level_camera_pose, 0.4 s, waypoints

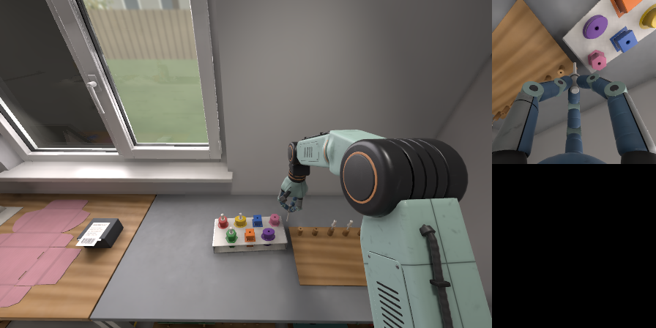R 176 570 502, -1 100 -1, -38 0 92, 7, tips 0 -11 146, 11 6 146, -9 5 146. Base. Camera 799, 0 58 81, 100 0 0
R544642375499600499462500592007t500500500i500500500m500500500 B500500500

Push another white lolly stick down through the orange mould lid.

R505648369499600499462500592000t500508496i490493495m510495494
